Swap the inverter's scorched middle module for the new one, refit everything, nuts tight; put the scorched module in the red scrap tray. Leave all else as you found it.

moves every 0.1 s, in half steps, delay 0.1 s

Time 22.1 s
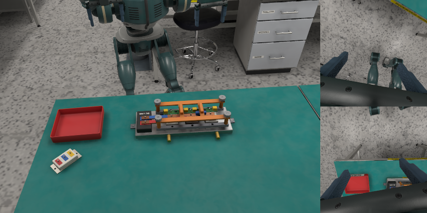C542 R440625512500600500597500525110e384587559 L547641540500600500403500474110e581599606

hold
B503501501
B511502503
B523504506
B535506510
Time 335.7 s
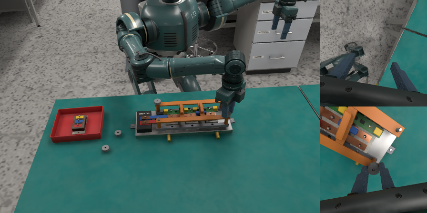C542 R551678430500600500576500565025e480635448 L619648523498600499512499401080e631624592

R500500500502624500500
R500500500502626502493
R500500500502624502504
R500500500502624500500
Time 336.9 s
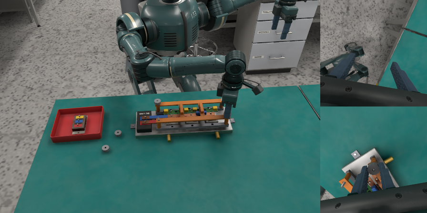C542 R552678430500600500460500408025e480635448 L619648523498600499512499401080e631624592

R500498500502624498500
R500498500502624498500
R500498500502624498500e498488500
R500498500502626498500
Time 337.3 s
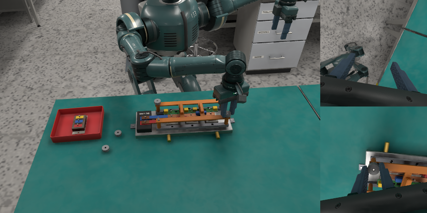C542 R552678430500600500403500474025e480634448 L619648523498600499512499401080e631624592

R500498500502626498500
R500498500500626500500
R500498500500624500500
R500498500500624500500
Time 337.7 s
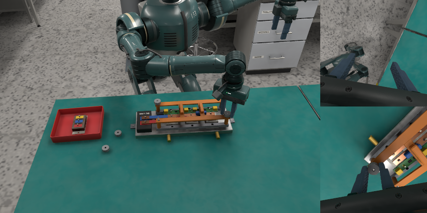C542 R551678430500600500420500560025e479632448 L619648523498600499512499401080e631624592

R500498500502616500500
R500498500502576500500
R500498500502522500510
R500498500500458500507
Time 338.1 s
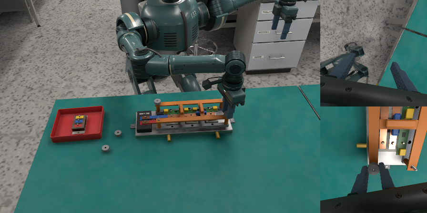C542 R551678430500600500472500596025e479632448 L619648523498600499512499401080e631624592

R500500500500408500500
R500502500500386500500
R500500500500382500500
R500500502500380500500
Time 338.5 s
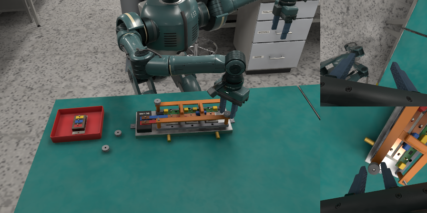C542 R552677429500600500422500562032e479632448 L619648523498600499512499401080e631624592

R500500502500380500500
R500502500500380500500
R500502500498380500500
R500500500498380498500
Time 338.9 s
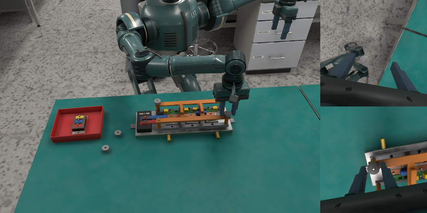C542 R551678430500600501402500481032e480633448 L619648523498600499512499401080e631624592

R500500500500382498500
R500500500500382500500
R500500500498380500500
R500500500498380500500
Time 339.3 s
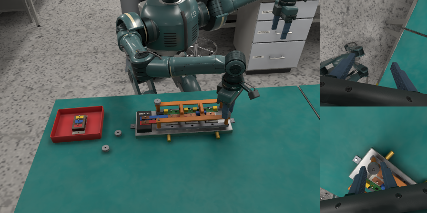C542 R552678430500600501450500413032e480634448 L619648523498600499512499401080e631624592

R500500500498382500500
R500500500500382500500
R500500500500382500500
R500500500500380500500
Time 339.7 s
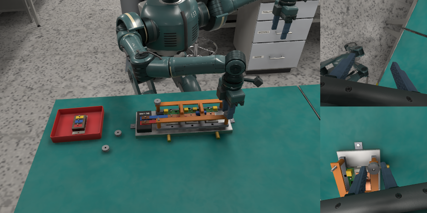C542 R551678430500600500533500406032e480634448 L619648523498600499512499401080e631624592

R500500500498380498500
R500500500498382498500
R500500498500388500500
R500500500500428502500
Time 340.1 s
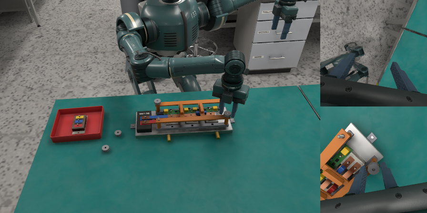C542 R551678430501600500589499454032e479635448 L619648523498600499512499401080e631624592

R500500500500472500500
R500500500
hold
R502500500500508500487
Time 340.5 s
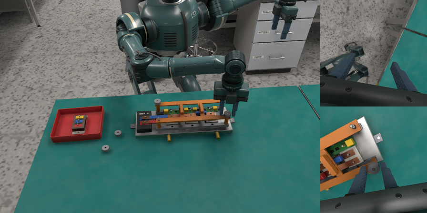C542 R551677429500600500599500484032e480635448 L619648523498600499512499401080e631624592

R500500500500546500500
R500500500500588500500
R500500500502610500492
R500500500502614500500
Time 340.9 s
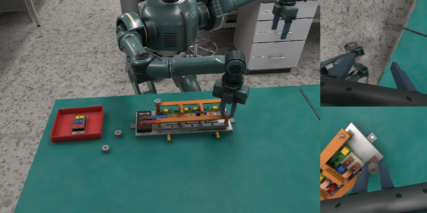C542 R551678430500600500584500445023e480635448 L619648523498600499512499401080e631624592

R500500500502614500500
R500500500502614500500
R500500500502616500500
R500500500502616500500
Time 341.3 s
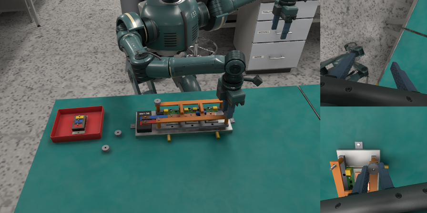C542 R551678430500600500517500401023e479635448 L619648523498600499512499401080e631624592

R500500500502614500500
R500500500502614500500
R500500500504614501500
R500500500504616501500
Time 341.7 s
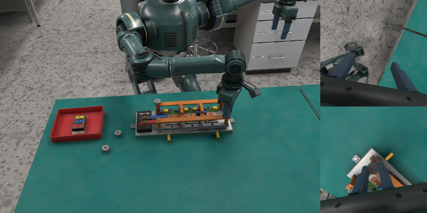C542 R551678430500600499439499421023e480634448 L619648523498600499512499401080e631624592

R500500500502616498500
R500500500502608498500
R500500500502568498500
R500498500502528498500
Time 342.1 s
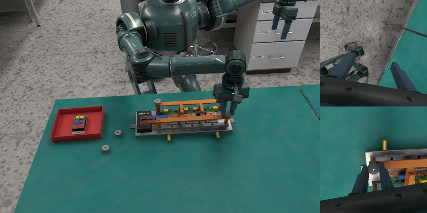C542 R551678430500600500401500486023e480634448 L619648523498600499512499401080e631624592

hold
hold
hold
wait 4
R500498500500540498500
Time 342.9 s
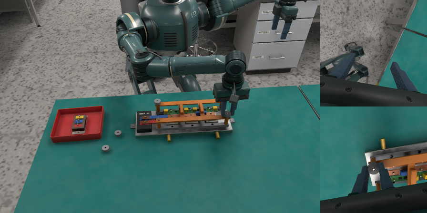C542 R551678430500600500400500491023e480634448 L619648523498600499512499401080e631624592

R500498500500572500500
R500498500500558500500
hold
hold
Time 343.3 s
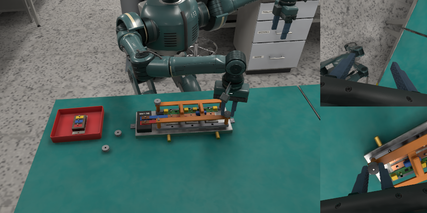C542 R552678430500600500403500525023e480634448 L619648523498600499512499401080e631624592

R498498500500502498500
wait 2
R500498500500540500500
R500498500500572500500
R500498500500558500500
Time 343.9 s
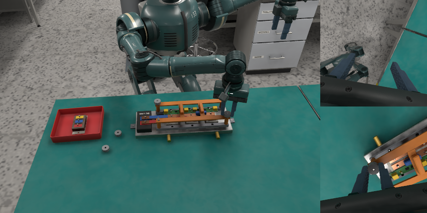C542 R552678430500600500406500535023e480634448 L619648523498600499512499401080e631624592

hold
hold
hold
R498498500500502500514
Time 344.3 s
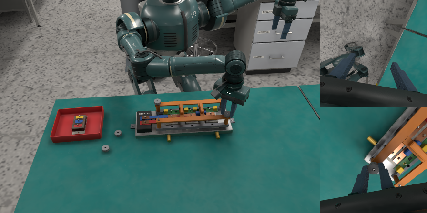C542 R552678430500600500417500556023e480634448 L619648523498600499512499401080e631624592

hold
R498496500
hold
hold
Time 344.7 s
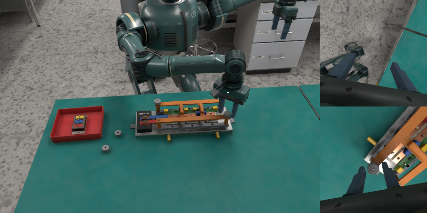C542 R551677430500600500418500557037e479633448 L619648523498600499512499401080e631624592

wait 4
R502502500
hold
R500502500
hold
hold
hold
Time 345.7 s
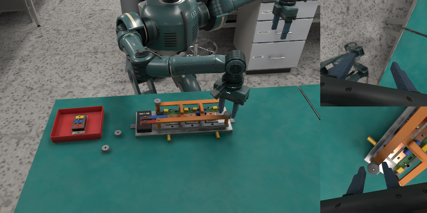C542 R551677430500600500418500557037e480634448 L619648523498600499512499401080e631624592

R500482500
R498462500
R484448500500494498500
R462446498500486500500
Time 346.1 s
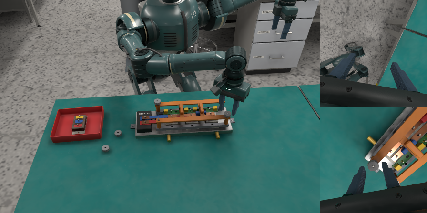C542 R551673430500600500418500557037e480632448 L619648523498600499512499401080e631624592

R428458497500474500500
R403476497500462500500e407490484
R387496495500454500500
R387506497500448500500
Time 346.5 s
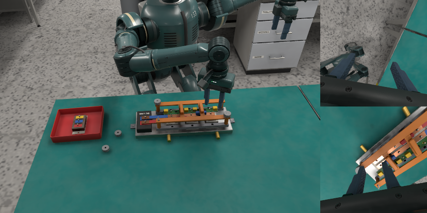C542 R535665429500600500408500538037e467628446 L619648523498600499512499401080e631624592

R387512497500444500500
R387514495502442502500
R385514495502440502500
R387512497500438500500
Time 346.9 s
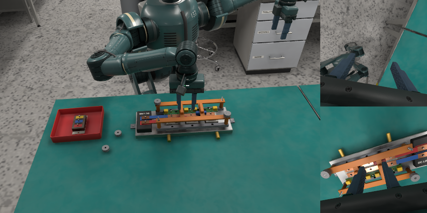C542 R511667428500600500400500498037e444632446 L619648523498600499512499401080e631624592

R387512497500438500500
R387512495500438500500
R387512495500440502500
R389512495500442502500
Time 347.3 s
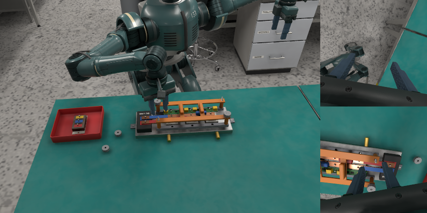C542 R490670428501600500408501460037e423636452 L619648523498600499512499401080e631624592

R389514495500444500500
R389518495500446500500
R391528496500450500500
R401540497500458500500
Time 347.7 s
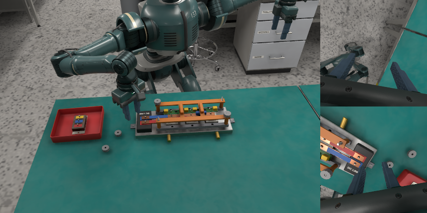C542 R464673427500600500435500424037e405640464 L619648523498600499512499401080e631624592

R428556497500470502500
R458568498498480502500
R482564499
R494550501500498500500
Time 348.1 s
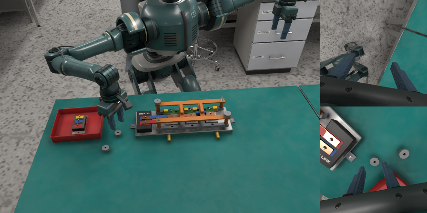C542 R451684426500600500450500413037e396642474 L619648523498600499512499401080e631624592

R500526500
hold
R500500500
hold
R500502500
R500506500
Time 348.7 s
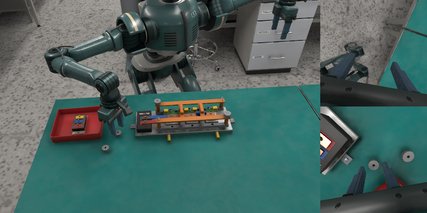C542 R450690426500600500451500413037e394643476 L619648523498600499512499401080e631624592

R498512500
R498518500
R500522500
R500522500
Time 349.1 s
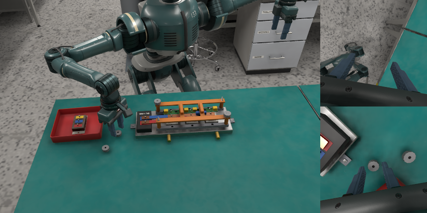C542 R450693426500600500451500413037e394643476 L619648523498600499512499401080e631624592

R500516500
R500508500
hold
hold
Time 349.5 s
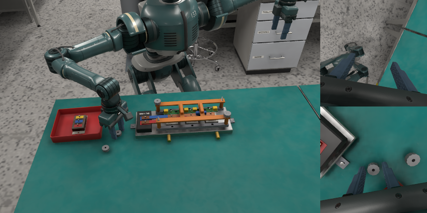C542 R450696426500600500451500413037e394643476 L619648523498600499512499401080e631624592

R500500500500500500481
hold
hold
hold
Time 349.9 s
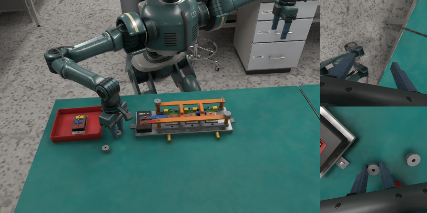C542 R450696426500600500451500413025e394643476 L619648523498600499512499401080e631624592

hold
hold
R502484500500498500490
R508466499500488500500
R524450500500456500500
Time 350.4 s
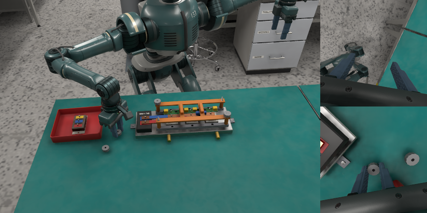C542 R450694426500600500452500412025e394643476 L619648523498600499512499401080e631624592

R538442500500422500500
R548446501500402500500e527490466 Le500500502
R548456501500398500500e529488466
R548464501500398500500e531488468
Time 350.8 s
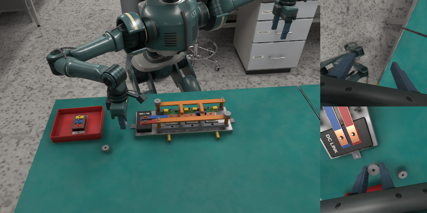C542 R459683426500600500507500400025e398642471 L619648523498600499512499401080e631624592

R546468501500398500500
R546470501500396500500
R546472501500398500500
R548474501498398500500
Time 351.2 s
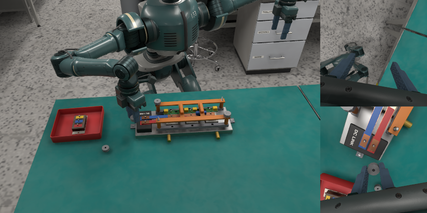C542 R468676427500600500573500431025e405640464 L619648523498600499512499401080e631624592

R550474502498396500500
R557472501500396500500
R559476501500400500500e545484470
R561486501500410500500
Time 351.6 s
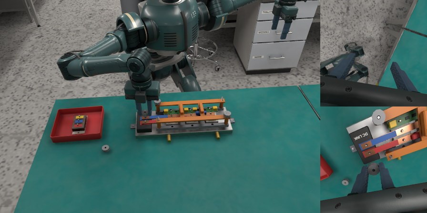C542 R480671427500600500600500498025e414639458 L619648523498600499512499401080e631624592

R557496501498424500500
R538510500500454500500
R516518500
R504516501
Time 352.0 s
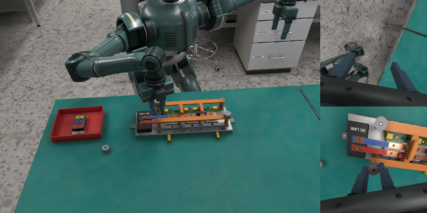C542 R489671427500600500591500542025e422637453 L619648523498600499512499401080e631624592

R500506500
R500500500500500500500
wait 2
R498502500
R498506500
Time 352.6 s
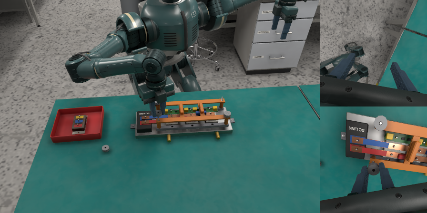C542 R490672427500600500591500542025e422638453 L619648523498600499512499401080e631624592

R498510500500494500500
R500510500500482500500
R500508500500470500500
R500508500500464500500
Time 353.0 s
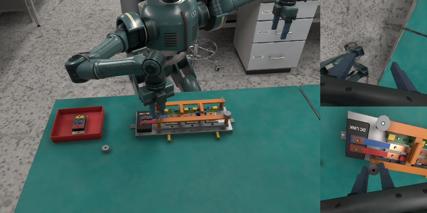C542 R489674427500600500588500547025e422638453 L619648523498600499512499401080e631624592

R500510500498460500500
R500510500498460500500
R500510500500470500500
R500510500
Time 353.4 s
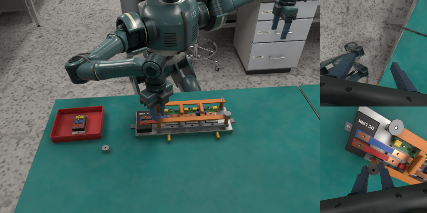C542 R489675427500600500574500567025e421639453 L619648523498600499512499401080e631624592

R500508500500496500500
hold
hold
R500500500500550498504
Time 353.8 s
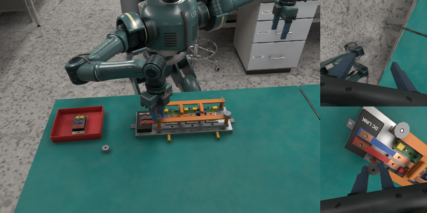C542 R489677427500600500567500574025e421640453 L619648523498600499512499401080e631624592

R500500500500600498500
R500500500500624498500e498496502
R500500500500624498500
R500500500500624498500
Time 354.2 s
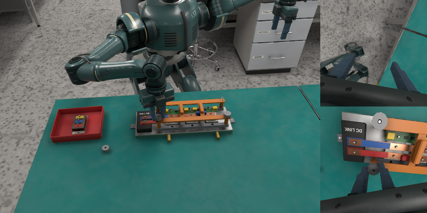C542 R489677427500600500596500526025e421640453 L619648523498600499512499401080e631624592

R500500500502624498500
R500500500500626498500e498494502
R500500500500626498500
R500500500500624498500
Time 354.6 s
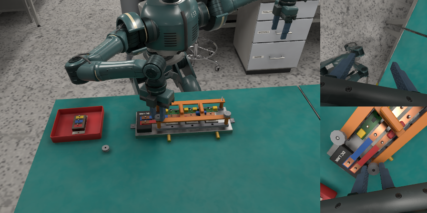C542 R489677427500600500581500441025e421639453 L619648523498600499512499401080e631624592

R500500500500624498500
R500500500500624498500
R500500500500624498500e502492500
R500500500502624498500
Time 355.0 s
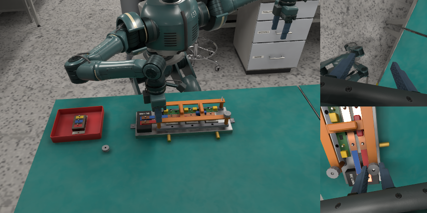C542 R489677427500600500516500401025e421639453 L619648523498600499512499401080e631624592

R500500500502626498500
R500500500502626498500
R500500500502624498500
R500500500502624498500e502490500
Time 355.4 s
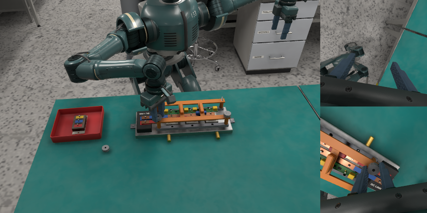C542 R489677427500600499425500434025e421638453 L619648523498600499512499401080e631624592

R500500500502626498500
R500500500502626498500
R500500500502624498500
R500498500502624498500
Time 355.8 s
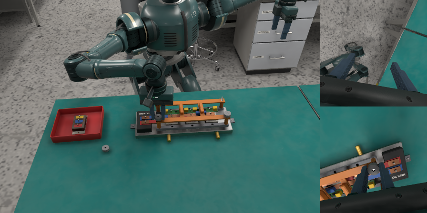C542 R489677427500600500402500518025e421637453 L619648523498600499512499401080e631624592

R500498500502624498500
R500498500502624498500
R500498500500618500500e498492502
R500498500500576500500
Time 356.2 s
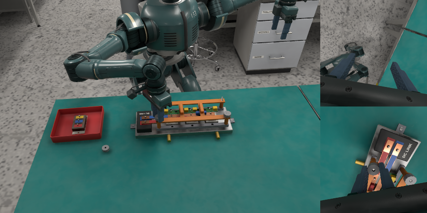C542 R489677427500600500452500588025e421637453 L619648523498600499512499401080e631624592

R500498500500522500510
R500498500500456502507
R500500500500404502500
R500502500500380500500
